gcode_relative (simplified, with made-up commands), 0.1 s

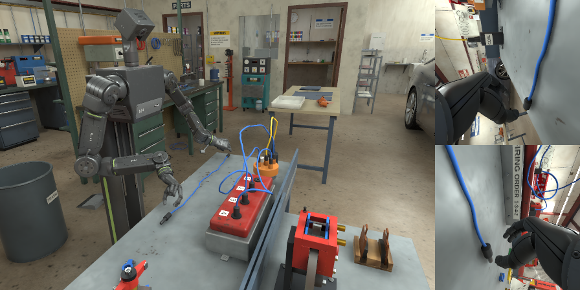R 347 -229 56, 8 -73 -68, 99 0 13, 37, tips 13 15 104, 20 64 105, 5 64 105, -8 34 56, -18 33 50. L 350 393 53, 4 76 -65, -100 0 -5, 20, tips 13 -17 104, 13 -62 106, 5 -36 62, -8 -34 56, -18 -33 50. Base. Camera 892 -1021 647, -37 86 -35, 92 38 -2

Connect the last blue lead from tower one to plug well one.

T1 G91 G1 X0.0 Y-0.6 Z-0.1 A0.0 B0.0 C0.0 S36.5
T2 G91 G1 X0.4 Y-0.7 Z-0.3 A0.0 B0.0 C0.0 S19.9
